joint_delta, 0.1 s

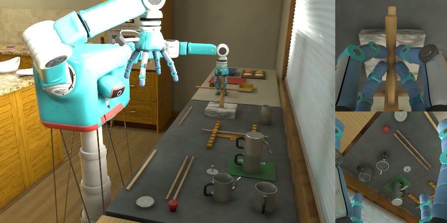R joints 109 80 -74 94 -63 111 133, 409 -348 463, 0 0 -100, 0 100 0, 126, tips 0 -73 123, 72 0 123, 0 72 123, -72 0 123. L joints 67 72 -65 49 -86 88 -144, 516 592 197, 1 -2 -100, -72 -69 0, 17, tips 0 16 123, 15 0 122, 0 -15 122, -15 0 122. Torso joints 543. Base. Camera 691 -1182 664, -25 91 -33, 96 27 0

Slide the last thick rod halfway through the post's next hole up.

L500500500500500500500508t500504500i504500501m500495501r496500501 B500500500
